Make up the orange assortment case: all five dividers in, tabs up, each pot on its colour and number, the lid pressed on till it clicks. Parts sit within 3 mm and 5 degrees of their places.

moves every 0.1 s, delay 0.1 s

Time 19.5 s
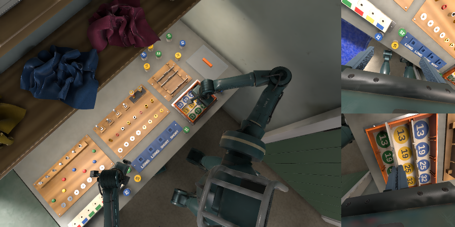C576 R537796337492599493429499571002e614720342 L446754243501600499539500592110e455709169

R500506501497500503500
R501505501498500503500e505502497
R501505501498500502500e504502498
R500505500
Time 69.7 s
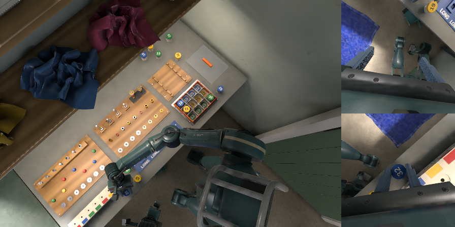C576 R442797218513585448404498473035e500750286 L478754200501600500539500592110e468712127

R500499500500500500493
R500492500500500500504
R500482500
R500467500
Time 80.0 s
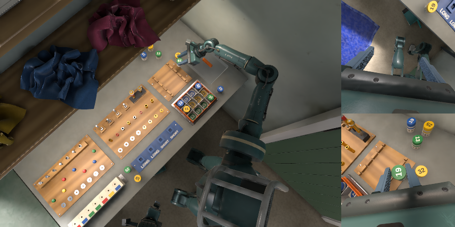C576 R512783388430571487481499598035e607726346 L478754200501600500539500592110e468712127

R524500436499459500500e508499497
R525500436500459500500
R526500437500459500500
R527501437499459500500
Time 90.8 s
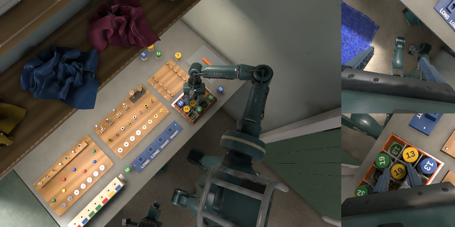C576 R529797336500584446400500500044e600730349 L478754200501600500539500592110e468712127

R500494500
R500482500
R497478510500506500508
R491482528500518500500
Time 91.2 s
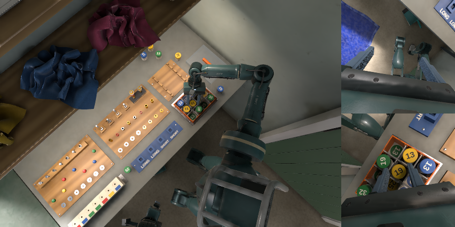C576 R529792336499584446400500501044e602729349 L478754200501600500539500592110e468712127

R486491545500528500500
R483498554500533500500
R481501559500536500500
R481502560500537500500
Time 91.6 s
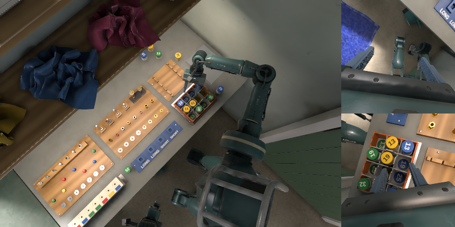C576 R523789355478584450409500541052e601729349 L478754200501600500539500592110e468712127

R482502562500537500500
R483503562500537500500
R483503563501538500500
R483502564501538500500
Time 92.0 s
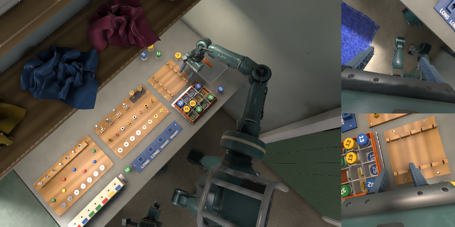C576 R516790381456584468443501582052e596733350 L478754200501600500539500592110e468712127

R484501560501535500500e480507506
R486502553501531500500e479504505
R489501541501524500500e482503503
R493501527501516500500e487504502
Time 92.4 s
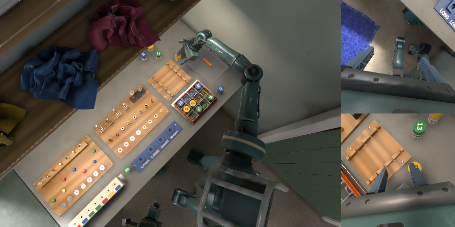C576 R510790405446584493487500599052e588735352 L478754200501600500539500592110e468712127

R496501515501509500500
hold
hold
R500500500500500500500
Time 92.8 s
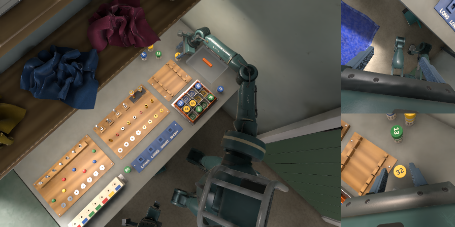C576 R508790411446584500499500600052e586736353 L478754200501600500539500592110e468712127

hold
hold
R499505500500500500492
R499510500
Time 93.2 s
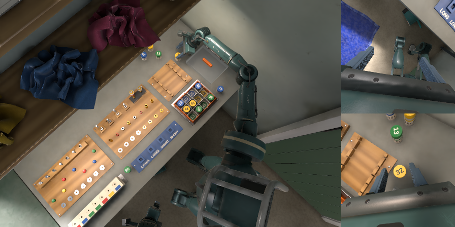C576 R508790411446584500499500600052e586736353 L478754200501600500539500592110e468712127

R500516500
R500517500
R500513501
R500507500501500500486
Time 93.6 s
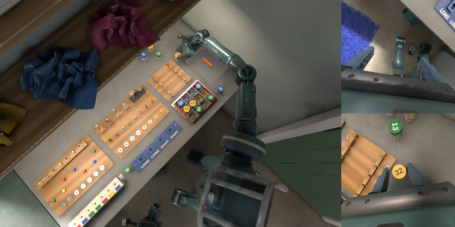C576 R508797411446584500499500600044e584738353 L478754200501600500539500592110e468712127

R500503500
R501501500500500500500
hold
R500500500500500500493
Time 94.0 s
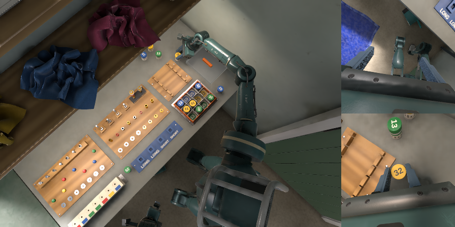C576 R508798411445584500499499600035e584738353 L478754200501600500539500592110e468712127

R500493500500500500504
R500482500
R501467498500500500500
R504461493
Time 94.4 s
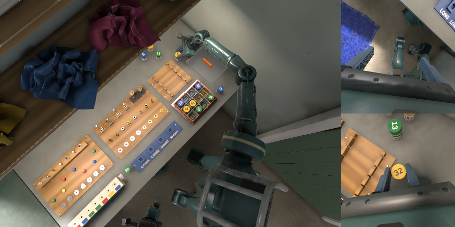C576 R508793411446584500499499600035e586736353 L478754200501600500539500592110e468712127

R515472477
R526488460
R533498450
R534500446
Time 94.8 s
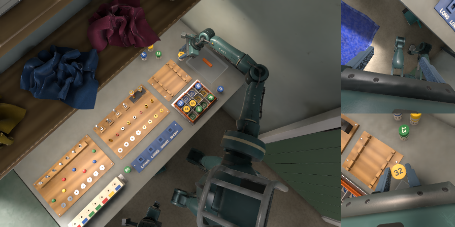C576 R516783399446584501500499600035e605728347 L478754200501600500539500592110e468712127

R534501445499500500500
R534501445
R534501446e539479467
R534501447e537483464
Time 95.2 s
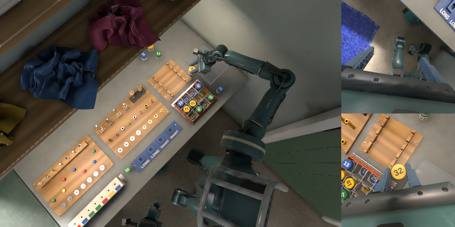C576 R530783377446584501500499600035e624717334 L478754200501600500539500592110e468712127

R531500451
R527500458
R519501470
R512501481
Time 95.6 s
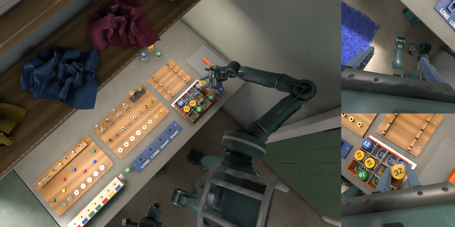C576 R543783358445584501500499600035e635711320 L478754200501600500539500592110e468712127

hold
R502500498
hold
hold
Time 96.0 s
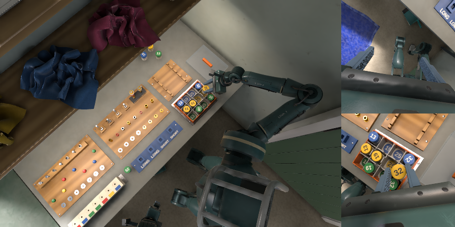C576 R545783354445584500499499600035e636710319 L478754200501600500539500592110e468712127

R500508500
R500516500
R499524500
R500527500
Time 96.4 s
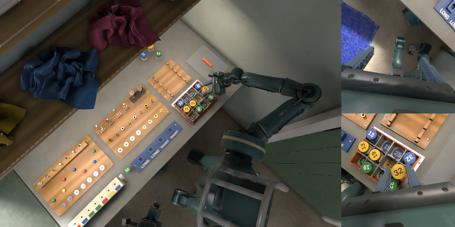C576 R545789354445584500499500600035e635711321 L478754200501600500539500592110e468712127

R500523500
R500515500
R500506500
hold
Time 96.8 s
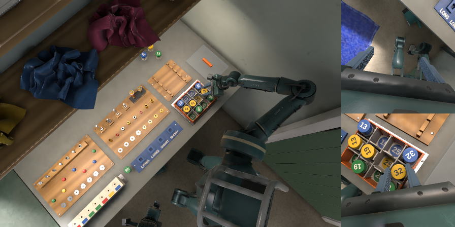C576 R544797354445584500499499600035e633712324 L478754200501600500539500592110e468712127

hold
R500500500500500500510
hold
hold
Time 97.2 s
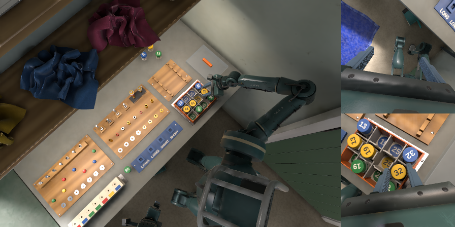C576 R544797354445584500499499600045e633712324 L478754200501600500539500592110e468712127

hold
R500493500
R500481500
R491477507500502501507e501500498
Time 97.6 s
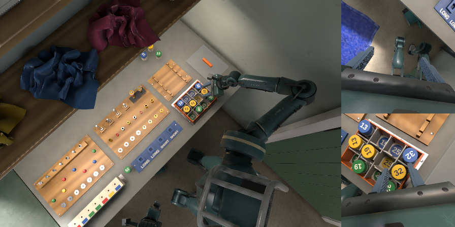C576 R545793354445584500499499600045e634711322 L478754200501600500539500592110e468712127

R474483518500505502500e489506515
R458492528500507503500e475510531
R451498533500508503500e467513537
R448500535500509504500e464518536
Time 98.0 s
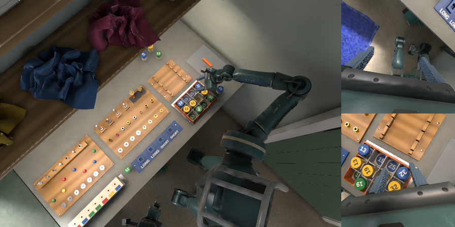C576 R529788365443582505508500600052e625715333 L478754200501600500539500592110e468712127

R448501535501509504500e464522532
R447501536501509504500
R447501536501510504500
R448501536502510503500
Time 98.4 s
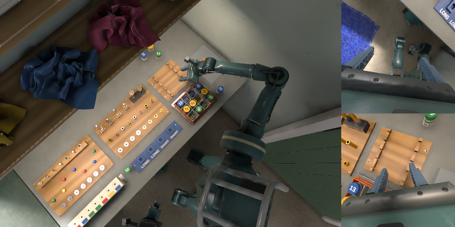C576 R507789379440579513521500598052e608725346 L478754200501600500539500592110e468712127

R448501536502509504500
R448501537502509504500
R448501537502509504500
R447501537502510503500
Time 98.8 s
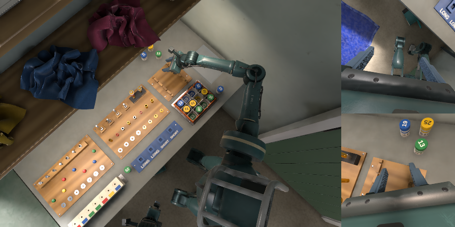C576 R485789394438575522534500594052e588737352 L478754200501600500539500592110e468712127

R447501537502510503500
R451501535502509503500
R456500531502508503500
R466500524503506502500
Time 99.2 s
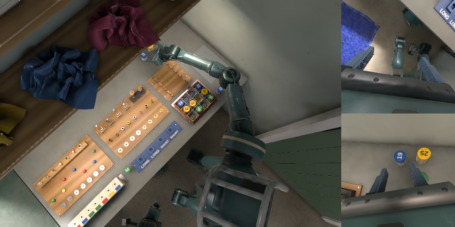C576 R464790408438572531546500589052e562744351 L478754200501600500539500592110e468712127

R477500517502504502500
R488499511502503501500
hold
hold
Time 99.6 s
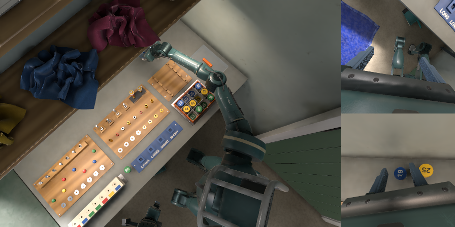C576 R457789413439571535549499587052e552745349 L478754200501600500539500592110e468712127

hold
hold
R500505500500500500492
R500510500
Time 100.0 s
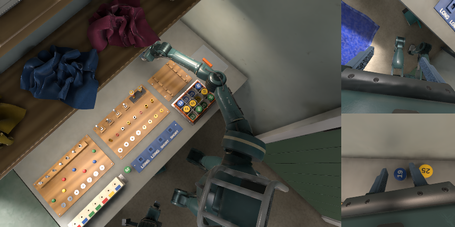C576 R458790413439570536549499587046e552745349 L478754200501600500539500592110e468712127

R500516500
R499518500
R499514500
R500507500500500500486
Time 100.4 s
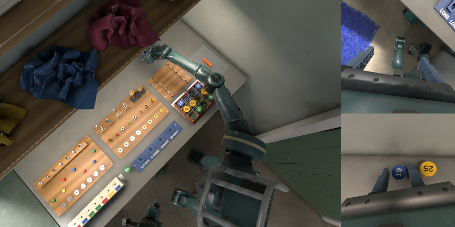C576 R457797413439571536549499587044e550748348 L478754200501600500539500592110e468712127

hold
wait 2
R500499500500500500493
R500493500500500500504
R500484500
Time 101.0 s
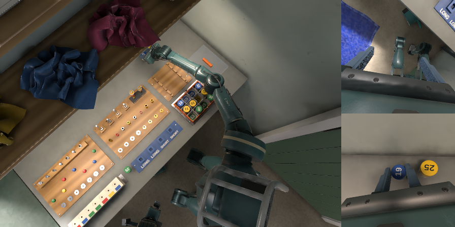C576 R457797413439571536549499587035e551748348 L478754200501600500539500592110e468712127

R501470500500499500500
R503463497500496500500
R514472482500484500500e531487510
R527486465500471500500
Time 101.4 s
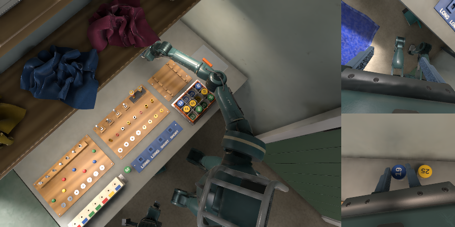C576 R458784412437570533545499589035e557743351 L478754200501600500539500592110e468712127

R536496455499463500500
R539498450499459500500
R540499449500457500500
R542500449500457500500
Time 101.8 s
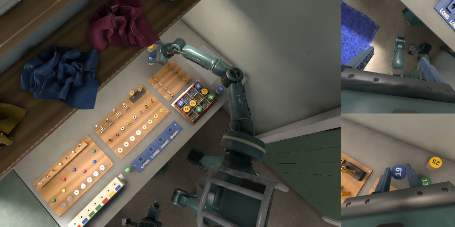C576 R474783393430571496494499600035e577742353 L478754200501600500539500592110e468712127

R544501449499456500500
R545501449499457500500
R545500450499457501500
R547500451499457500500
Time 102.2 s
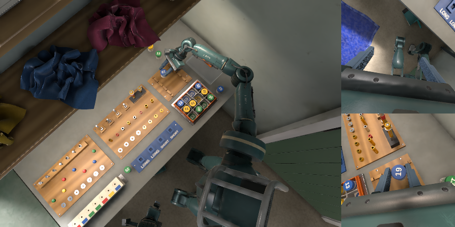C576 R492783372445571456437499578035e585740352 L478754200501600500539500592110e468712127

R547500453500457500500
R546501454500458500500
R542501461499463500500
R536500468499469499500
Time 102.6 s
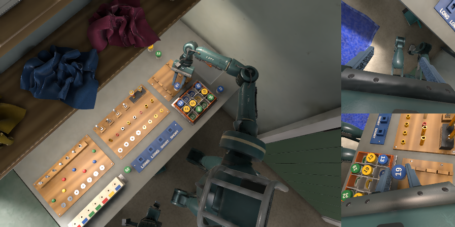C576 R511783353479571433404499528035e589739352 L478754200501600500539500592110e468712127

R525500478499478499500
R515501486500487500500
R507501494500494500500
hold
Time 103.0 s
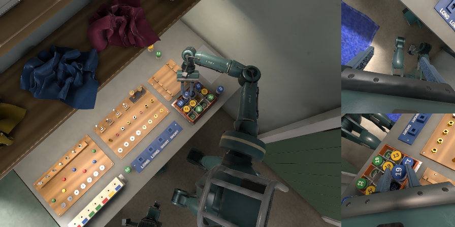C576 R521783344499571430400499501035e590738352 L478754200501600500539500592110e468712127

hold
hold
hold
R500508500
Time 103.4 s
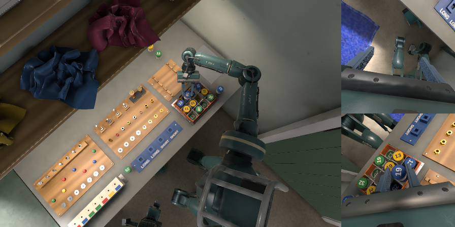C576 R521783344500571430400500500035e590738352 L478754200501600500539500592110e468712127

R499516499
R499524499
R500527500
R501523500
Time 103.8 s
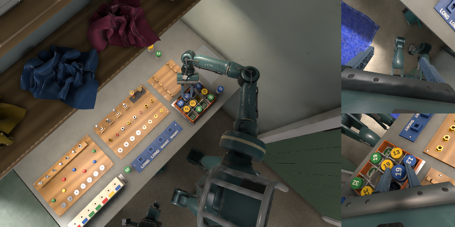C576 R521792344500571429400500500035e589740352 L478754200501600500539500592110e468712127

R500515500
R500507500
hold
hold
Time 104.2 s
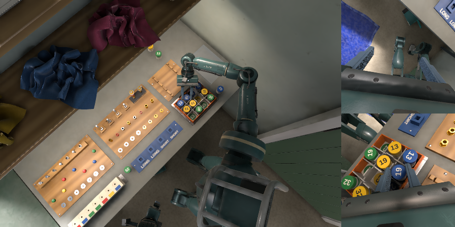C576 R521796344500571429400500500035e588741352 L478754200501600500539500592110e468712127

hold
R500500500500500500510
R500500500500500500509
hold
hold
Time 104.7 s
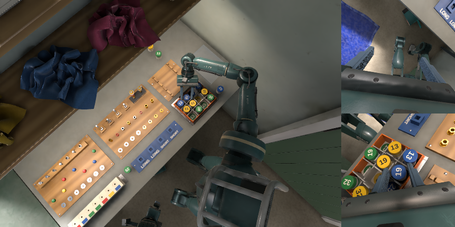C576 R521796344500571430400500500044e588741352 L478754200501600500539500592110e468712127

R500493500
R500481500
R492477510501509500508
R479483528502525500500
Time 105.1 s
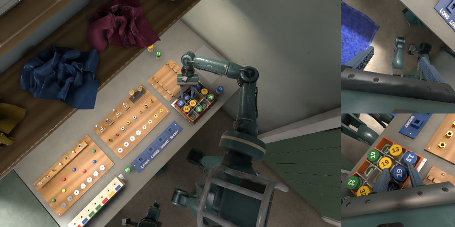C576 R520790345496571430400500505044e589740352 L478754200501600500539500592110e468712127

R469492544503539499500
R464498553504547498500
R462501557504550498500
R462503560504551497500
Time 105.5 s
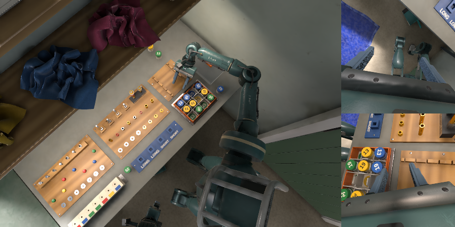C576 R505788366459575449422500563052e590739352 L478754200501600500539500592110e468712127

R463503561504551496500e492500502
R464502562503552495500e485501503
R466502562502551495500
R469503559501550495500
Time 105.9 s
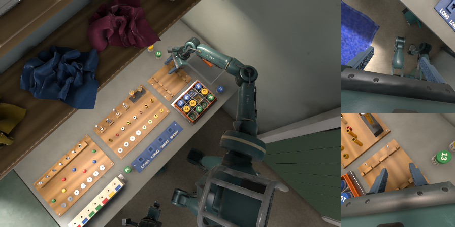C576 R491789392441580491485501599052e584740352 L478754200501600500539500592110e468712127

R472502554501546496500
R477501546501539497500
R483501534500529497500
R489501522500519498500
